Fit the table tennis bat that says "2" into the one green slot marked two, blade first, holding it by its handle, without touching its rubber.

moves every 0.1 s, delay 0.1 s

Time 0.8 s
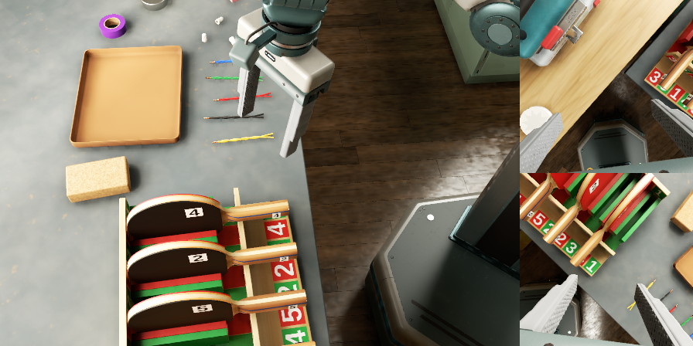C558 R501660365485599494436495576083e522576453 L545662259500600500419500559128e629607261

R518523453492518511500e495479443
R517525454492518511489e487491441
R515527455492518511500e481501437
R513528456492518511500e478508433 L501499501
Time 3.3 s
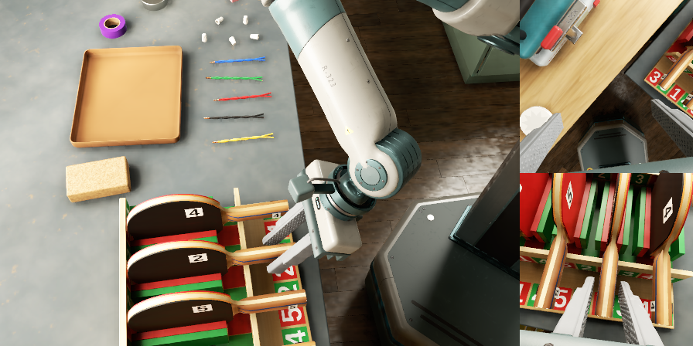C558 R502693332451587493485500599036e504589401 L545662259500600500419500559128e629607261

hold
hold
R501499500499500500464
hold
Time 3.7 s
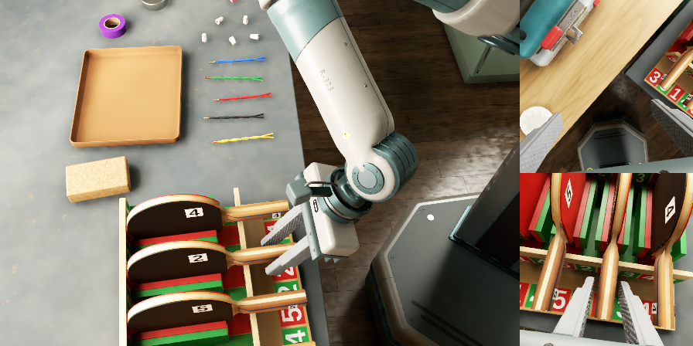C558 R502694332451587493485500599036e503589401 L545662259500600500419500559128e629607261

hold
R501496500
R501491500
R501482500
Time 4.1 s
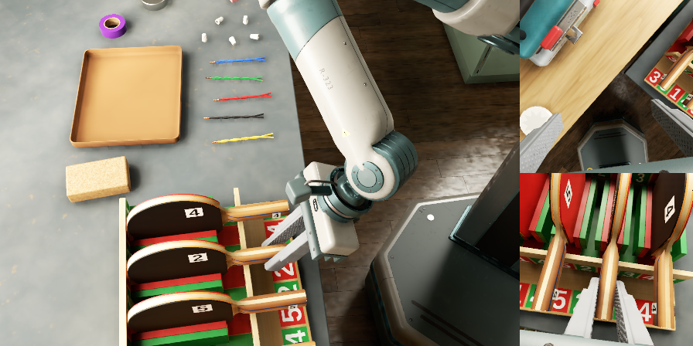C558 R502694332451587492485501599023e503589401 L545662259500600500419500559128e629607261

R501472500500500501500
R502465500
R502463500500500502500
R502470500
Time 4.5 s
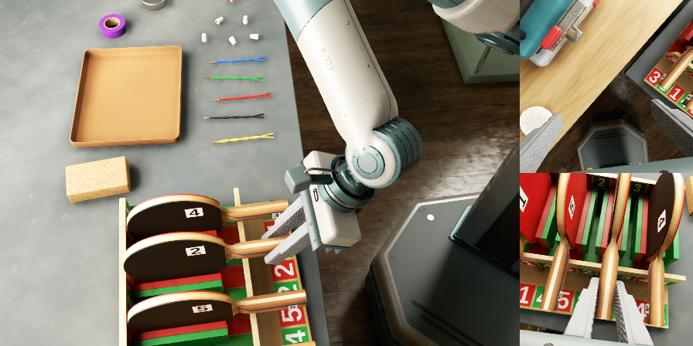C558 R502686332452587492485501599023e505586405 L545662259500600500419500559128e629607261

R501481500
hold
hold
hold
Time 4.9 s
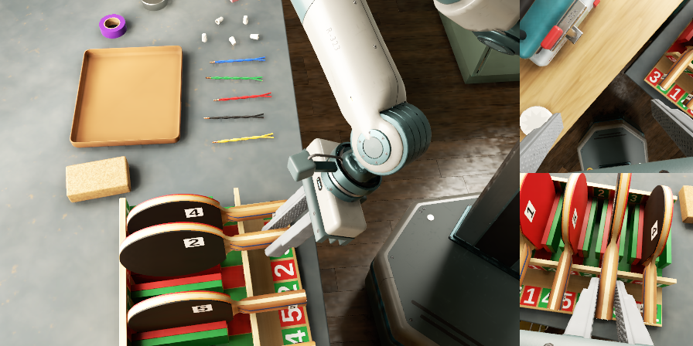C558 R502680332451587492485501599023e507582407 L545662259500600500419500559128e629607261

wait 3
R502497501
hold
R503497501
R502497500
hold
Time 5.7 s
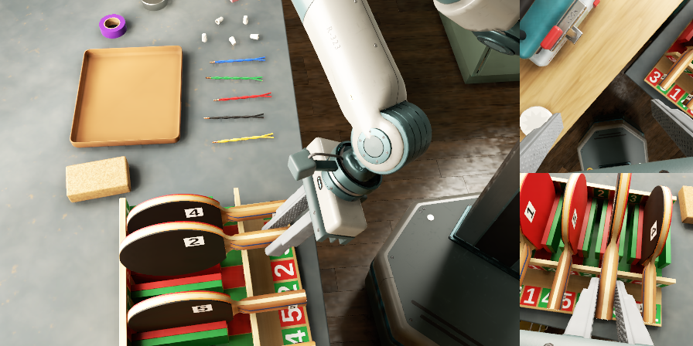C558 R502680332451587492485501599023e507582407 L545662259500600500419500559128e629607261

hold
hold
R502496494e499502491
R503494487500500502500e500501484
R504496479e497506476
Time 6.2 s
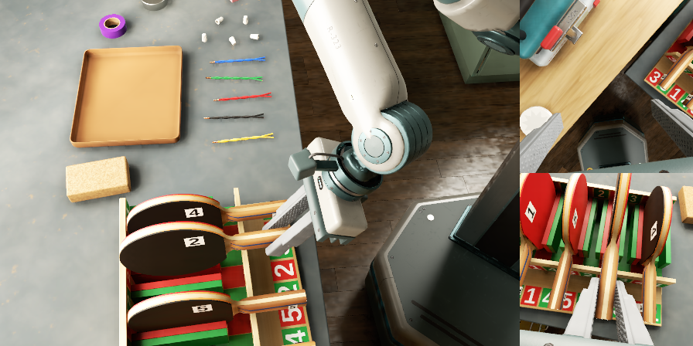C558 R502680332451587492485501599023e507582407 L545662259500600500419500559128e629607261

R504500475e495511472
R503505478e494513475
R502507485
R502506492
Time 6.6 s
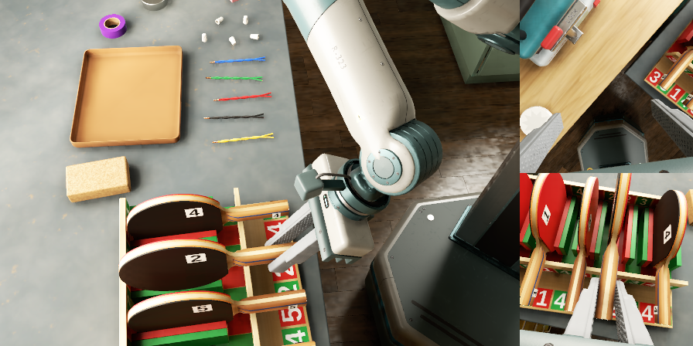C558 R503680324450587493485500599023e506584400 L545662258500600500419500559128e629607261

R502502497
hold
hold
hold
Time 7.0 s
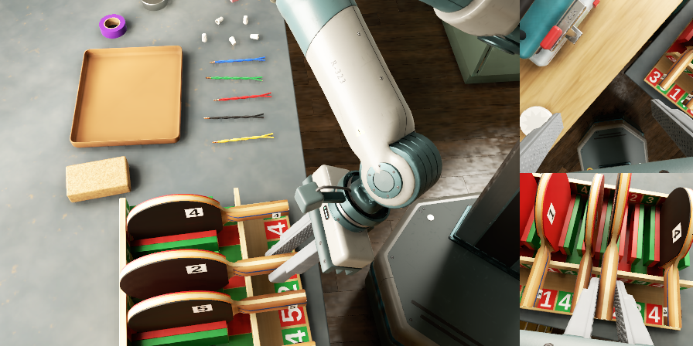C558 R503681322450586492485500599023e506585397 L544662259500600500420500559128e629607261

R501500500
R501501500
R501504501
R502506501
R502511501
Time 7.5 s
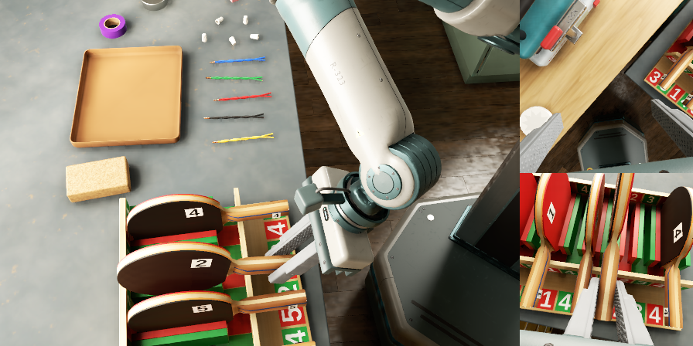C558 R503682322450586492485500599023e506586397 L545662259500600500419500559128e629607261

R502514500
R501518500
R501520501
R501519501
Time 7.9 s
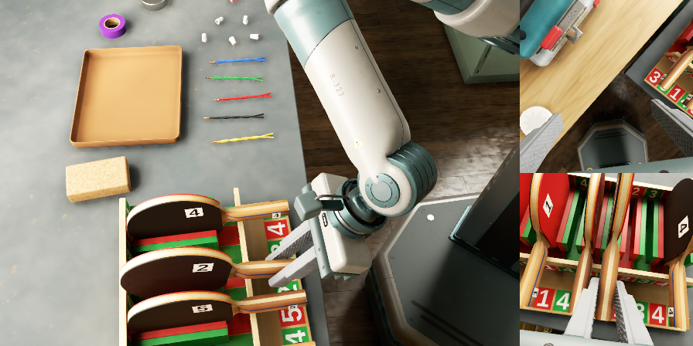C558 R503687322450586492485500599023e505588395 L545662259500600500419500559128e629607261

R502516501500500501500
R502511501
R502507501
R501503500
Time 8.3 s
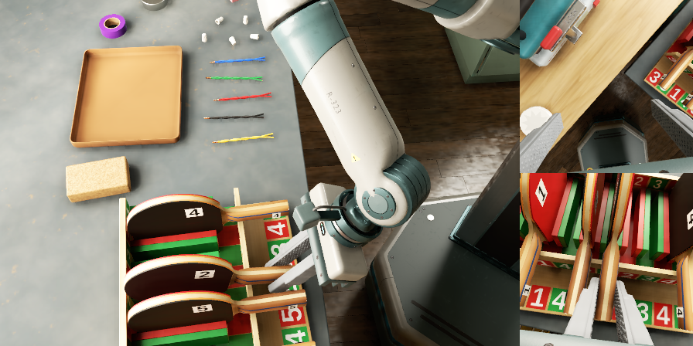C558 R503693323450586493485500599023e504591392 L544662259500600500419500559128e629607261

hold
hold
hold
R502498500500500499500
R502498500501500497500
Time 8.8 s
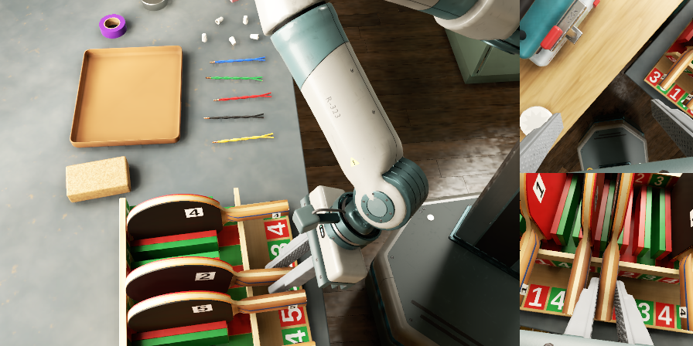C558 R503694323450586492485500599023e504591392 L544662259500600500419500559128e629607261

R502498500501500495500
R502498501501500494500
R502498501500500494500
R502498500500500495500e496506507
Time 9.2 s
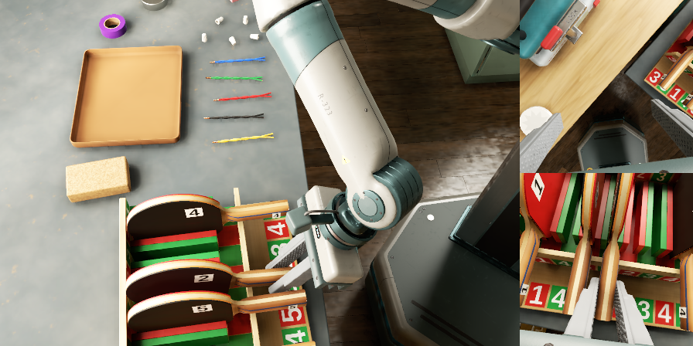C558 R504695323455589494485500599023e503592394 L545662259500600500419500559128e629607261

R503498501501500495500
R503498500501500495500
R503498500501500494500
R502498500500500495500
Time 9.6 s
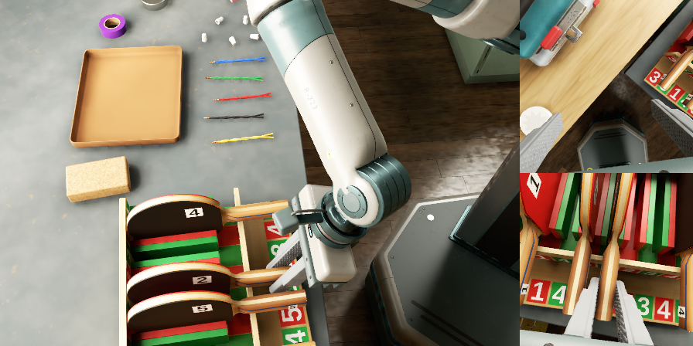C558 R504695323462592494485500599023e502593397 L544662259500600500419500559128e629607261

R502498500500500497500
hold
R501498500500500500500
hold
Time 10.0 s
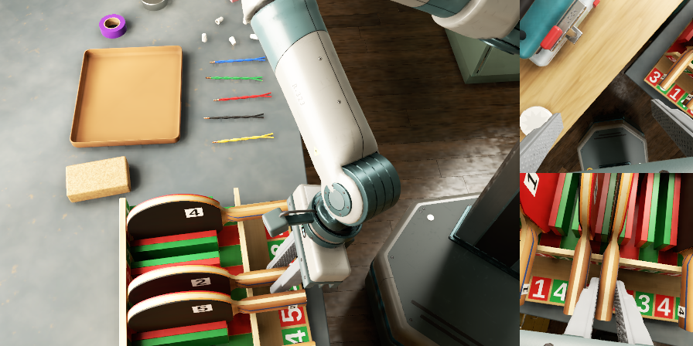C558 R504694323467594495485500599023e501594398 L544662259500600500419500559128e629607261

hold
hold
R501498502
R501499503500500500510
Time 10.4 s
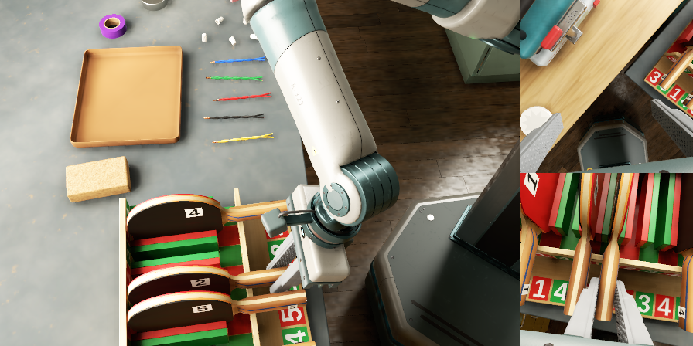C558 R504694323467594495485500599023e501594399 L545662259500600500419500559128e629607261

R501499503500500500509
hold
hold
R502498500
